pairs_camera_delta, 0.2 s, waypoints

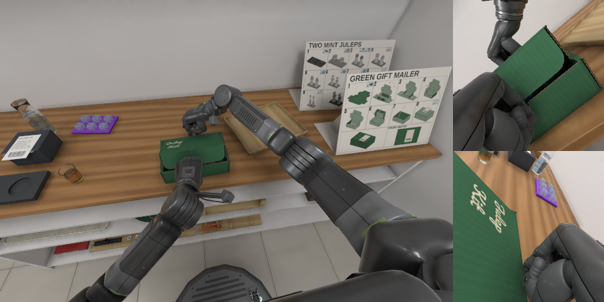R -134 -61 724, -19 65 73, -96 -28 0, 0, tips 21 44 80, 17 50 125, 6 43 74, -10 40 66, -22 39 60. L -96 76 622, -4 27 96, 7 96 -27, 0, tips 21 -44 80, 17 -48 125, 6 -43 74, -10 -40 66, -22 -39 60. Base. Head -12 48. Camera 1385, 1 -64 -77

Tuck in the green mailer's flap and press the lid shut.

R: position x=+0 y=+1 z=-1 rotation rx=+0.0 ry=+0.0 rz=-0.1 thumb thumb_x=+0 thumb_y=+0 thumb_z=+1 index index_x=-1 index_y=+4 index_z=+1 middle middle_x=+0 middle_y=+0 middle_z=+1 ring ring_x=+0 ring_y=+0 ring_z=+0 little little_x=+0 little_y=+0 little_z=+0 | L: position x=-1 y=-5 z=+0 rotation rx=-0.3 ry=+0.1 rz=+0.0 thumb thumb_x=+0 thumb_y=+0 thumb_z=+0 index index_x=+0 index_y=+0 index_z=+0 middle middle_x=+0 middle_y=-1 middle_z=+1 ring ring_x=+0 ring_y=+0 ring_z=+0 little little_x=+0 little_y=+0 little_z=+1 | base forward=+0 left=+0 turn_left=+0.0
